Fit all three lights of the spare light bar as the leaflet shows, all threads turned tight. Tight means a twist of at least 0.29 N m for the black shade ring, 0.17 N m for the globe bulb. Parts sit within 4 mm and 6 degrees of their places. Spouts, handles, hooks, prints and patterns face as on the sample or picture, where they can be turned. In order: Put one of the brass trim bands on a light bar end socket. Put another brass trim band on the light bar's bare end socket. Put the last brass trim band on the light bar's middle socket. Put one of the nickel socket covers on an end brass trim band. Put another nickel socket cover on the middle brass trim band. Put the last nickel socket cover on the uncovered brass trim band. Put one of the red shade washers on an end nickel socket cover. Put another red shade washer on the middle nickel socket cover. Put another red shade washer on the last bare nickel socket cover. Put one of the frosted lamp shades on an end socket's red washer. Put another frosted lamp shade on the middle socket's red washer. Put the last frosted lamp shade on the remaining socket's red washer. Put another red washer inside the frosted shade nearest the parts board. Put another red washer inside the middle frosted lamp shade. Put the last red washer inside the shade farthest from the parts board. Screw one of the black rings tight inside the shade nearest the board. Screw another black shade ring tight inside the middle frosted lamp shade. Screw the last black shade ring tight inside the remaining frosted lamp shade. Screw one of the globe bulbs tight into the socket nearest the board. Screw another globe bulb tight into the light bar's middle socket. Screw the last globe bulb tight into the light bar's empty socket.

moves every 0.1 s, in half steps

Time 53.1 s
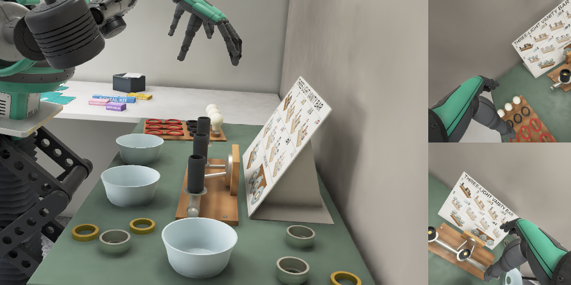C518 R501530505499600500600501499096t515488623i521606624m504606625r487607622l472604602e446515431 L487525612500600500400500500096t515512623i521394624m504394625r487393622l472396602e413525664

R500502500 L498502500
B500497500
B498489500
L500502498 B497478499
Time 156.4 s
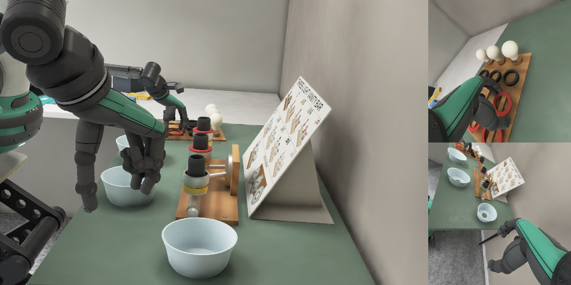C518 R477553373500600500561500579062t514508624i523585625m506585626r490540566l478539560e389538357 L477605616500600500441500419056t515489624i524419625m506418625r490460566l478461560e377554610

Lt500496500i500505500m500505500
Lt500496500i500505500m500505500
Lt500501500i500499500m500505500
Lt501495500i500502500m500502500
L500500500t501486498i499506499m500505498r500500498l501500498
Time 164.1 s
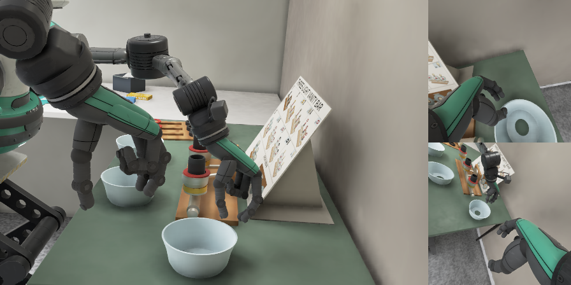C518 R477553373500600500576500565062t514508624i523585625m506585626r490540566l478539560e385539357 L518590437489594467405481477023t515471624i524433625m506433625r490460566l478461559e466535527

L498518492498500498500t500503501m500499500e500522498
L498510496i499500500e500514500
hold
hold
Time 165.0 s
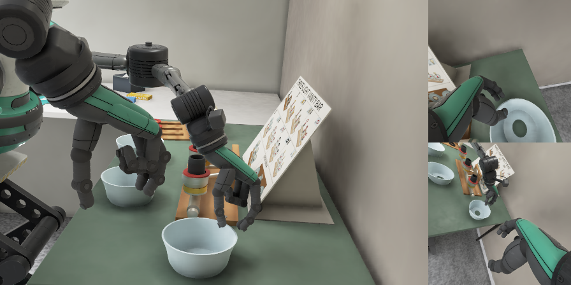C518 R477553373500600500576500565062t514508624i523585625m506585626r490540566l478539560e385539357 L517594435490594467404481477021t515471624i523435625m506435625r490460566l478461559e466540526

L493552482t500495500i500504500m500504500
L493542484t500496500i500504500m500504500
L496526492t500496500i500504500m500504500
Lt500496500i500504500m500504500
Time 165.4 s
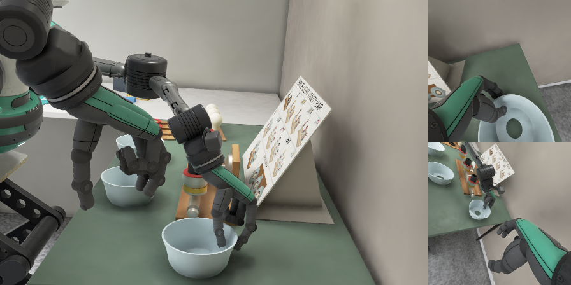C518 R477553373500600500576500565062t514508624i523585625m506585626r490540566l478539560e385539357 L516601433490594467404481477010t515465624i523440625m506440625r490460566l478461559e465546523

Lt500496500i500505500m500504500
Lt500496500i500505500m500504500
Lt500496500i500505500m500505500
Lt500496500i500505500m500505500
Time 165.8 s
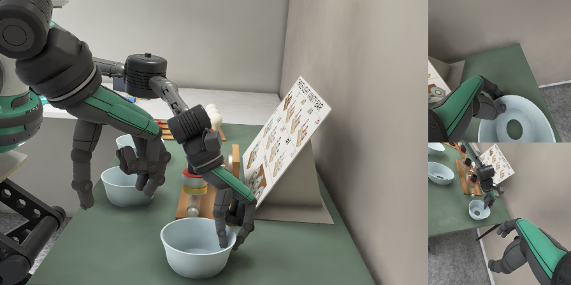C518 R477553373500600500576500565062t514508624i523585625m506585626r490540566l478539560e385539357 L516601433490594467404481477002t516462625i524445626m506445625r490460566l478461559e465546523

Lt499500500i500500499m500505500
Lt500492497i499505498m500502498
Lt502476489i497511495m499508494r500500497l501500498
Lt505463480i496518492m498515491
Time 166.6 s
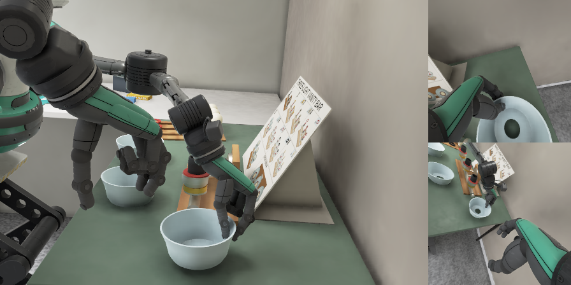C518 R477553373500600500576500565062t514508624i523585625m506585626r490540566l478539560e385539357 L516595433489594467405481477000t515459624i523447625m507447624r490460561l479460555e465544523

L502406508498502506500r500500497l500500498
L501398520498502506500i495518491l500500498e505448518
L499400536500504506500r500499497l500499498e503440534
L498412556500504508500e504450552
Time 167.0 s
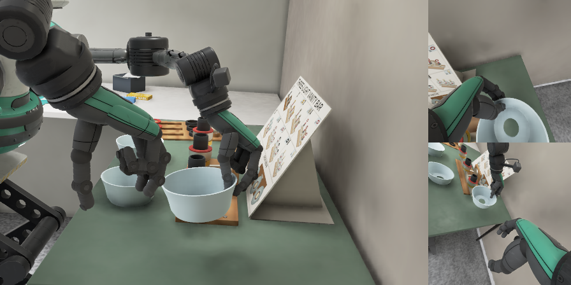C518 R477553373500600500576500565062t514508624i523585625m506585626r490540566l478539560e385539357 L516574438485593466405477480000t515459624i525448625m506447624r490459558l478459553e466535527

L497424576498504508500e505462570
L496446590498504508500r500499499l500499498e503478584
L494460600498504508500e500484590
L494470606498502508500
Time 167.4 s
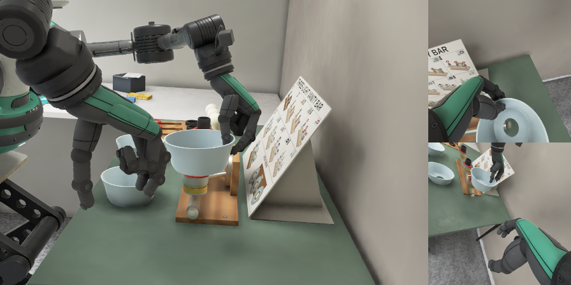C518 R477553373500600500576500565062t514508624i523585625m506585626r490540566l478539560e385539357 L515562457479591465406472482000t515459624i525448625m506447624r490458556l478458551e467529544

L494476606498502508500r499498499
L494484594500504508500
L495492578500504506500
L498506548
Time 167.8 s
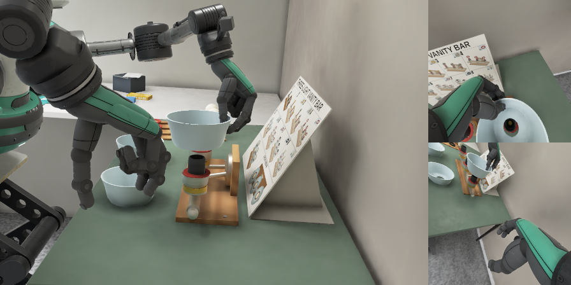C518 R477553373500600500576500565062t514508624i523585625m506585626r490540566l478539560e385539357 L514559475475590465407468484000t515459624i525448625m506447624r490457556l478458550e464530560

L499516520
L500518504
L500512502
hold
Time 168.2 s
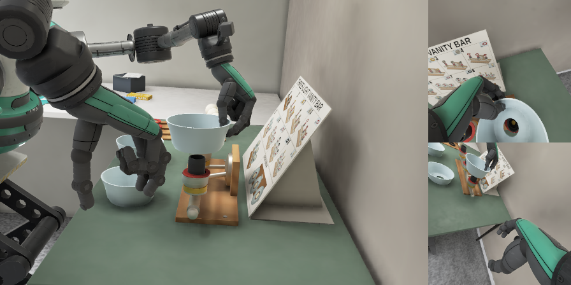C518 R477553373500600500576500565062t514508624i523585625m506585626r490540566l478539560e385539357 L514561476474590465407468484000t515459624i525448625m506447624r490457556l478458550e464532563

hold
L500502500
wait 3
L500506494502500502500t507462478i494518491
L500510488504500504500
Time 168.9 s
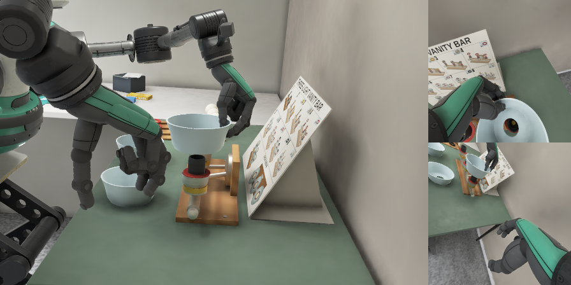C518 R477553373500600500576500565062t514508624i523585625m506585626r490540566l478539560e385539357 L514562476474590466407467484000t515459624i524448625m506447624r490457556l478458550e464532562

L502510488
L500508492
hold
hold
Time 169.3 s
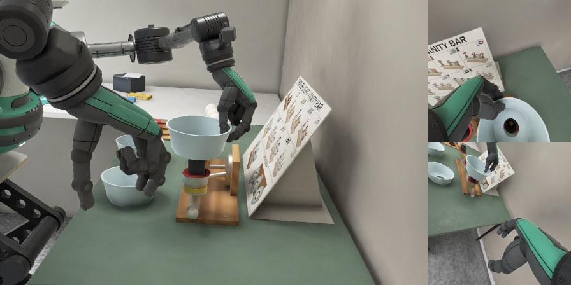C518 R477553373500600500576500565062t514508624i523585625m506585626r490540566l478539560e385539357 L514563474473590467407466483000t515459624i522447625m506447624r490457556l478458550e465532560

hold
hold
L500510504498500498500
L498518508494500496500e495504520
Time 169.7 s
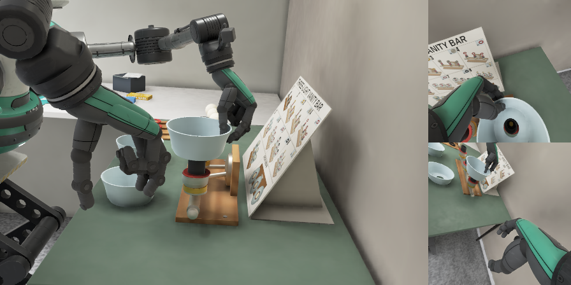C518 R477553373500600500576500565062t514508624i523585625m506585626r490540566l478539560e385539357 L514564474474590466407467484000t515459624i522447625m506447624r490457556l478458550e465533561

L498520508
L498520502
L498526500
L498534500
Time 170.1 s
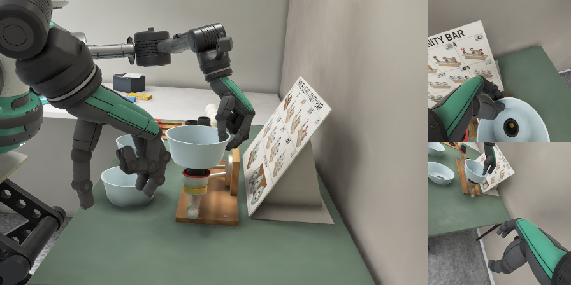C518 R477553373500600500576500565062t514508624i523585625m506585626r490540566l478539560e385539357 L514569475475590465407468484000t515459624i522447625m506447624r490457556l478458550e464535563

L500536500
L500532500
L498520500
hold
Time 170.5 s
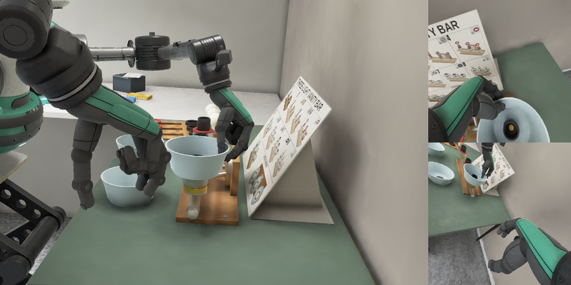C518 R477553373500600500576500565062t514508624i523585625m506585626r490540566l478539560e385539357 L514574475475590465407468484000t515459624i522447625m506447624r490457556l478458550e464537564

hold
hold
Lt503479491i499510496m500509496
L500502500t500499500i500501500m500501500
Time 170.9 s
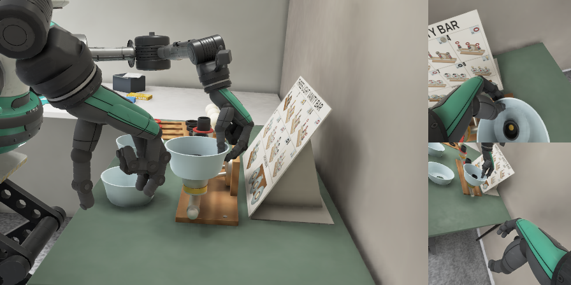C518 R477553373500600500576500565062t514508624i523585625m506585626r490540566l478539560e385539357 L514574475475590465407468484000t515460624i523447625m507447625r490457556l478458550e464537564

Lt500501500i500499500m500499500
Lt500501500i499498500m499498500
Lt500501499i499498499m500498499
Lt500501500i499497500m500497500
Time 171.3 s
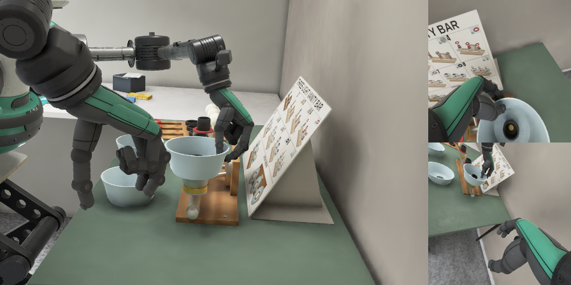C518 R477553373500600500576500565062t514508624i523585625m506585626r490540566l478539560e385539357 L514574475475590465407468484003t515462624i522445625m506444624r490457556l478458550e464537564

Lt500508500i500492500m500492500r500502504l500501503
Lt500509500i501491501m500491501r500501503
Lr500502507l501502506
Li501496500r500500504l501501503
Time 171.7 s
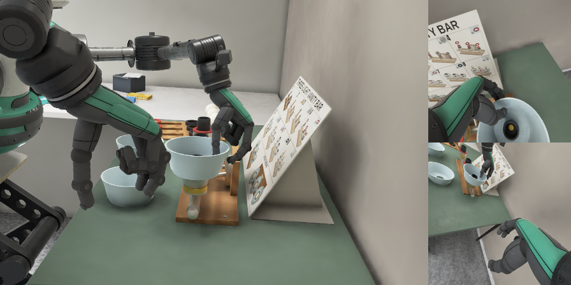C518 R477553373500600500576500565062t514508624i523585625m506585626r490540566l478539560e385539357 L514574475475590465407467484020t514471624i523436626m506435625r490459561l478460555e464537564

Lm500499500r500500504l501502503
Lr500500502l501501503
Lr500500502
Lt500501500r500500502
Lr500501501l500500501
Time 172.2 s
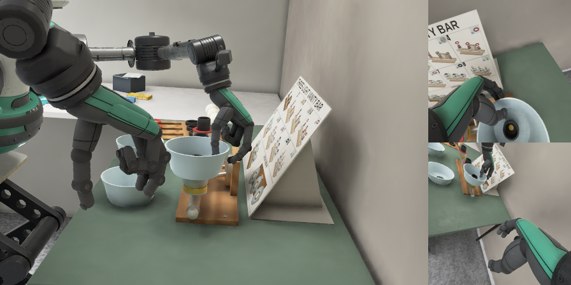C518 R477553373500600500576500565062t514508624i523585625m506585626r490540566l478539560e385539357 L514574475475590465407467484022t515472624i523434625m506435625r490459565l479461559e464537564

Lr500501501
hold
L504490506500502498500t500502500i500499500m500498500
L511468514502502498500
L505442528504500498500
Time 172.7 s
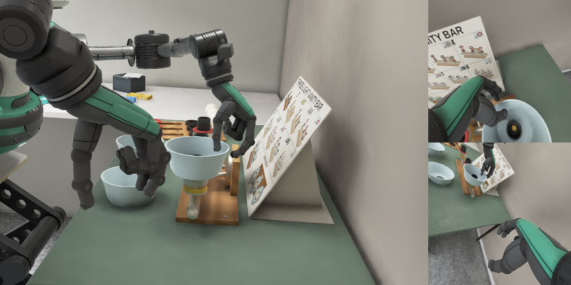C518 R477553373500600500576500565062t514508624i523585625m506585626r490540566l478539560e385539357 L515570477475591466406469485025t514474624i523433625m506433625r490460566l479461559e464536564

L492424540510502498500e489454516
L464430549514502497500e483454529
L428456553514504497500e476464545
L402484552514504497500
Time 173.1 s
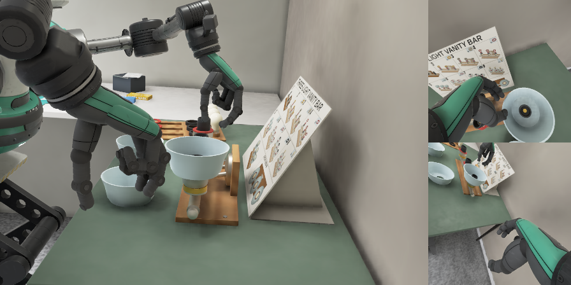C518 R477554373500600500576500565062t514508624i523585625m506585626r490540566l478539560e385539357 L505558487477594474405472484026t514474624i523433625m506433625r490460566l479461559e460529571

L394496550516504497500
L398516544516502497500
L409548534516502499500
L429580519516504499500
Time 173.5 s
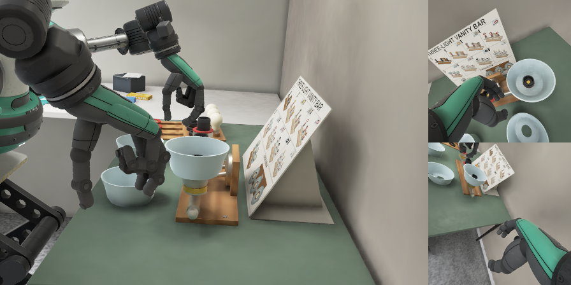C518 R477553373500600500576500565062t514508624i523585625m506585626r490540566l478539560e385539357 L485563496479597485404477482026t514474624i523433625m506433625r490460566l479461559e455528581

L452604506514504499500e500524506
L470612497514504499500e510526492
L478606495514504499500e513526485
L482584495510502500500
